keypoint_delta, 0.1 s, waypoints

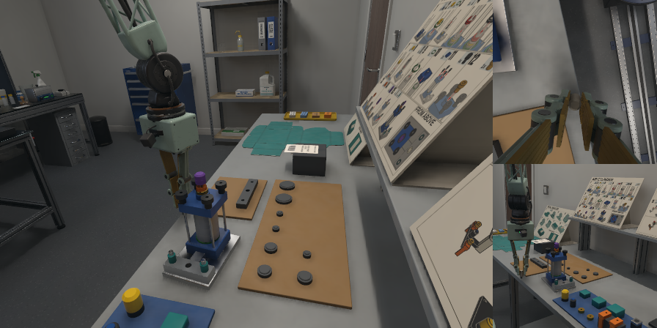R -200 401 658, 0 100 0, -82 0 58, 17. Camera 1248, -2 42 91, 100 5 0

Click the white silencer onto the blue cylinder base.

R500486500494500504507500495
